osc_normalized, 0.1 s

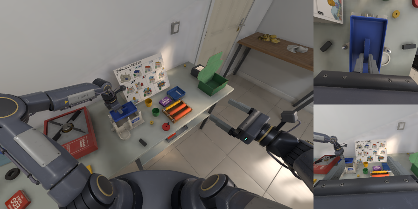R 319 -242 1200, 78 61 -12, 62 -79 0, 110. L 503 230 946, 10 -14 -99, -81 -59 0, 11. Base. Camera 49 1 1551, 64 0 -77, 0 -100 0

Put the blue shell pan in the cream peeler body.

[-0.002, -0.002, 0.000, 0.000, 0.000, 0.000, -1.00, 0.003, 0.000, -0.024, 0.000, 0.000, 0.000, 0.87, 0.000, 0.000, 0.000]
